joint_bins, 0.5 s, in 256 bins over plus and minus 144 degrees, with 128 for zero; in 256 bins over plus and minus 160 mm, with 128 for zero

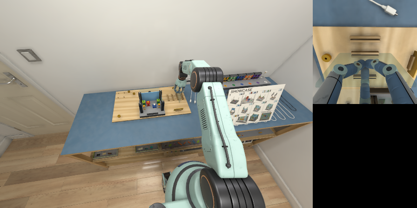R joints 7 63 54 0 59 -158, 662 -82 83, -1 0 -100, -87 49 1, 2, tips 0 -7 147, 7 4 147, -10 6 147. Torso joints 321. Base. Head -7 53. Camera 42 200 764, 60 -8 -80, -13 -99 0

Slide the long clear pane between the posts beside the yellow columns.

128 127 128 128 128 128 16 128 136 123 119 123 120 137 123 120 128 128 128 128 128 128
